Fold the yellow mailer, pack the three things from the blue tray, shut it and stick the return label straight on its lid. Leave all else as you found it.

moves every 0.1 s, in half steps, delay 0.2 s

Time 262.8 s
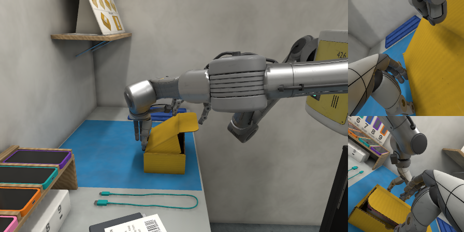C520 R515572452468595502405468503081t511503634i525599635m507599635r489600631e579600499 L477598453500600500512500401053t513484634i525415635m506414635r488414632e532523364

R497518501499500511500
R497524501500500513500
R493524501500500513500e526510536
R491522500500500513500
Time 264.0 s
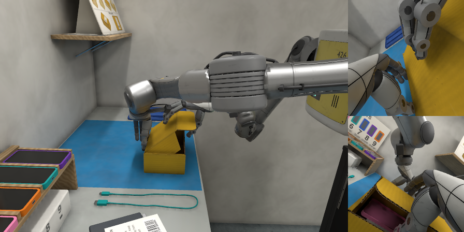C520 R506583452447585502415447503082t511501634i525599635m507599635r489600631e590604511 L477598453500600500512500401054t513484634i525415635m506414635r488414632e532523364

Rt500503500
hold
R504498500
R522490500499500497500
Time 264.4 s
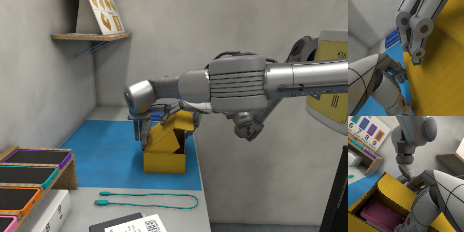C520 R505584452447585502415447502081t511503633i525599635m507599635r489600631e590604512 L477598454500600500512500401054t513484634i524414636m506414635r488414632e532523364

R543478500500500496500e499502493
R548464498500500491500e487498482 Lt500499500
R544454498500500487500t500499500e472492467 Li501500499
R537448499499500484500
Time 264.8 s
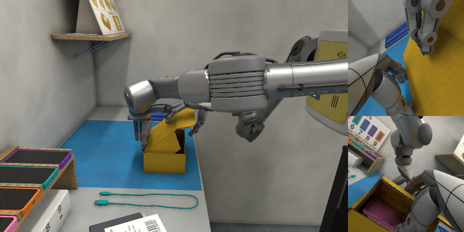C520 R510581452449586502414449503079t511504634i525599635m507599635r489600631e591605511 L477598454500600500512500401054t513484634i525414636m506414635r488414632e532523364

R532452499500496482500
R530466502501468480500
R530480507501442480500
R528488512501440485500
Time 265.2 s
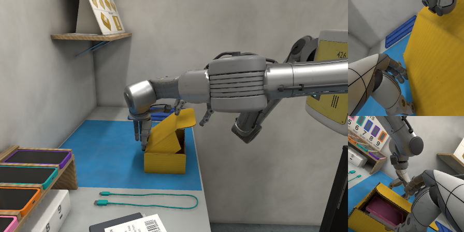C520 R518572452460591499409460499080t511503634i525599635m507599635r489600631e585603503 L477599453500600500512500401053t513484634i525414635m506414635r488414632e532523364

R525490513501450489500e513508500 Li499500501
R522492509501454489500e538532391
R524496510500448487500e537524321
R528500515499438484500e497498415
